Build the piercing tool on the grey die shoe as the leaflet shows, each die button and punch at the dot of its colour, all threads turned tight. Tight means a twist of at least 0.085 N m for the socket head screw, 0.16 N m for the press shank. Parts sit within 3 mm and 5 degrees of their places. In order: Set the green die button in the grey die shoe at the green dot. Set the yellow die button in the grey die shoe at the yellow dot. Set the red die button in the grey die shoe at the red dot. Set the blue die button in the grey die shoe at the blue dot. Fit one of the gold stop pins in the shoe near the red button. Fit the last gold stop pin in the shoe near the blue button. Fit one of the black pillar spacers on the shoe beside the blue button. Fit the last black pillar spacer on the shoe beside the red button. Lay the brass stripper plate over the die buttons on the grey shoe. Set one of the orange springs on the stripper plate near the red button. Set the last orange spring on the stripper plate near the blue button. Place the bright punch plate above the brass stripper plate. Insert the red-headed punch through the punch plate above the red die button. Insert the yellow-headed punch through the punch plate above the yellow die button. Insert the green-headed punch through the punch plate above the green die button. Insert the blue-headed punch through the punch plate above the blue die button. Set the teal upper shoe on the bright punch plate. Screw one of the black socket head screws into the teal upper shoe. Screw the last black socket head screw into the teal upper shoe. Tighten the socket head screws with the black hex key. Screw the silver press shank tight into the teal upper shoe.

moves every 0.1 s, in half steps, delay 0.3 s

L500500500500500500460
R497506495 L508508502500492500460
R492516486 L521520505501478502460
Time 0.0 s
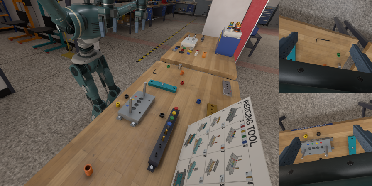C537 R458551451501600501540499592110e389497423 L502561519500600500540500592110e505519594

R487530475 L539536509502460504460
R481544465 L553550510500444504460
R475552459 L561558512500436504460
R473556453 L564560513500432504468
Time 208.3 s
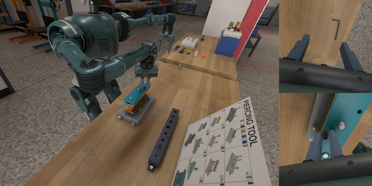C537 R512605400501600500403501477016e465555340 L549589494500600500411500546065e520548563

R500500500500388500500
R500500500500386500500
R500500500500386500500
R500500500499388498500
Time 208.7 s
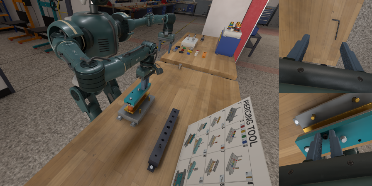C537 R512605400501600500452501412016e465555340 L549589494500600500411500546065e520549563

R500500500500404500500
R500500500500430500484
R500500500500460500500e500494500
hold
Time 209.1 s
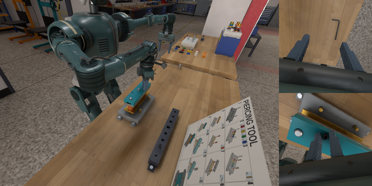C537 R512605400501600500534500406016e465555340 L549589494500600500411500546065e520549563

R500500500500498500500
hold
hold
R500500500500544500500
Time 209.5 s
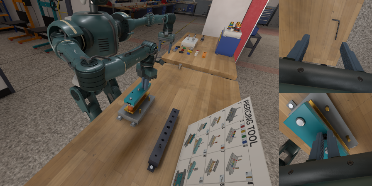C537 R512605400500600500563500423009e465555340 L549589494500600500411500546065e520548563

R500500500500588500500
R500500500500606500500
R500500500500604500500e500498500
R500500500500606500500
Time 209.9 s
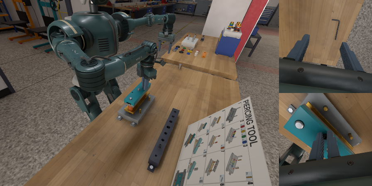C537 R512605400500600500545500411008e465555340 L549589494500600500411500546065e520548563

R500500500500604500500
R500500500500606500500
R500500500501606502500e499494498
R500500500501606502500
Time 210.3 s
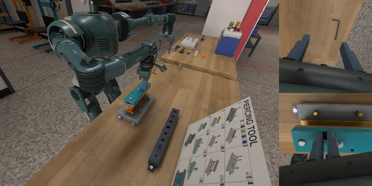C537 R512605400501600500469500405008e465555340 L549589494500600500411500546065e520548563

R500500500498604501500
R500500500498604501500
R500500500500606500500
R500500500500606500500
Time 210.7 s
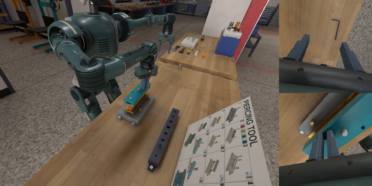C537 R512605400500600500411500455008e465555340 L549589494500600500411500546065e520549563

R500500500501606502500e500500500
R500500500500606500500
R500500500500606500500
R500500500500604500500e500498500
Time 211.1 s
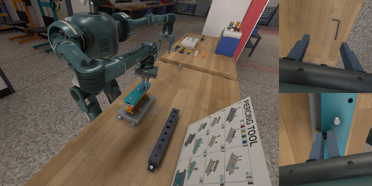C537 R512605400500600500405501531008e465556340 L549589494500600500411500546065e520549563

R500500500500606500500
R500500500500606500500
R500500500501604502500
R498500501501604502500e500498500
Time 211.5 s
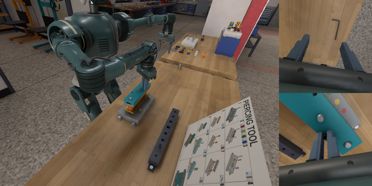C537 R512605400501600500455501589008e465555340 L549589494500600500411500546065e520548563

R498498501500606500500
R498498501500606500500
R500500500500606500500
R500500500500608500500
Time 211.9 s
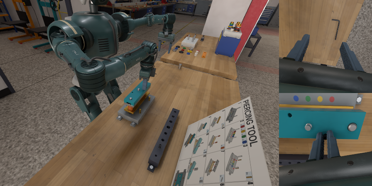C537 R512605400501600500531500595008e465556340 L549589494500600500411500546065e520548563

R500498500500606500500e499494498
R500498500500606500500
R498500501500602500500
R500500500500582500500
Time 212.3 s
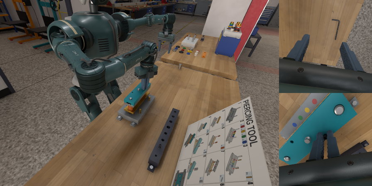C537 R512605400501600500589500545008e465556340 L549589494500600500411500546065e520548563

R500500500500562500500
R500498500500534500500
hold
hold
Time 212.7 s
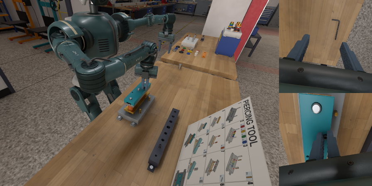C537 R512605400501600500597499475008e465556340 L549589494500600500411500546065e520549563

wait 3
R498498501
hold
hold
R498498501500500500510
R498498501500500500507
R500498500
